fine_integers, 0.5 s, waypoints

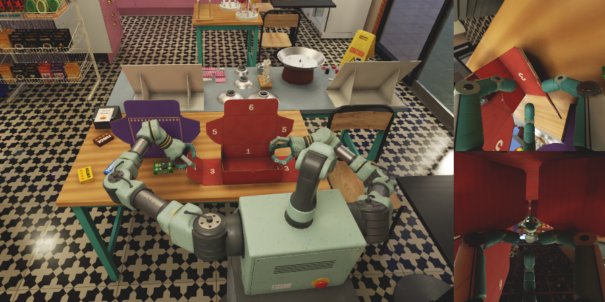R 545 -73 107, 4 96 -27, -87 16 47, 34, tips 0 -26 133, 22 12 132, -22 13 133. L 546 268 67, -3 -60 -80, 3 80 -60, 45, tips 0 30 131, 27 -16 133, -27 -15 133. Base. Camera -390 232 985, 73 -9 -67, -11 -99 1
54480,-7345,10695,-10286,18249,13588,3446,0,-2567,13296,2154,1237,13232,-2186,1252,13284,54592,26817,6659,-564,-29651,9913,4531,0,2988,13145,2686,-1585,13272,-2684,-1532,13261,0,0,0

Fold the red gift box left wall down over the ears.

54488,-7458,9806,-10024,18415,13851,3937,0,-2972,13415,2476,1139,13341,-2195,1260,13277,55185,24939,9059,-650,-26765,15899,4406,0,2764,13146,2655,-1606,13224,-2731,-1554,13249,46,32,-2
